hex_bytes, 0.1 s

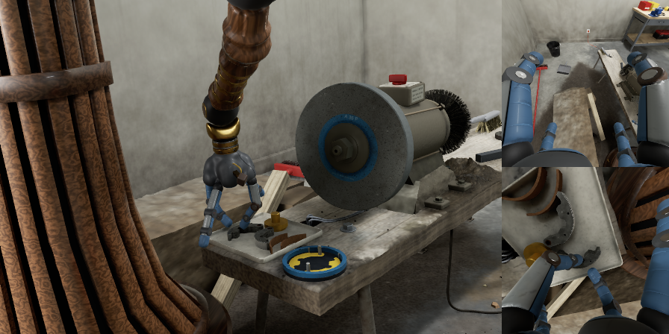R -79 471 1215, 2 100 6, -89 -1 45, 21, tips 0 -21 179, 145 0 158, 0 20 178, -144 0 159. L -371 -217 1703, 75 50 44, 65 -66 -37, 195, tips 0 110 179, 110 0 179, 0 -110 179, -110 0 179. Base. Camera 510, -2 27 96, 100 9 0

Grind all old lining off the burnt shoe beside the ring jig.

7F5802833800800800E0B800800800800800800800800800800800800800800800800800800000800800800800800800800800800800800800800800800
